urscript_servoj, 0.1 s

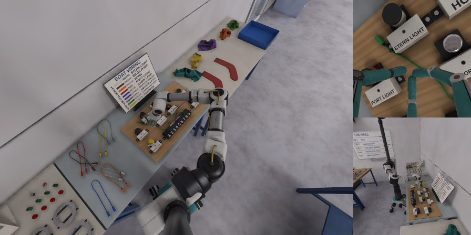R joints 84 55 -101 100 -100 55 7, 552 -168 69, 26 22 -94, -71 -61 -34, 8, tips 0 -17 200, 6 3 200, -6 3 200. Torso joints 445. Base. Camera 31 -47 1099, 38 -27 -89, -59 -81 0
servoj([1.4595, 0.9581, -1.7678, 1.7475, -1.7382, 0.9520, 0.1217])
rq_move(243)
set_thumb([0.000, -0.017, 0.200])
set_index([0.006, 0.003, 0.200])
set_middle([-0.006, 0.003, 0.200])
set_torso([0.445])
set_base([0.000, 0.000, 0.0000])

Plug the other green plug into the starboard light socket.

servoj([1.4103, 0.8876, -1.7697, 1.6510, -1.7391, 0.9088, 0.0823])
rq_move(244)
set_thumb([0.000, -0.018, 0.199])
set_middle([-0.006, 0.004, 0.200])
set_base([0.000, 0.000, -0.0001])
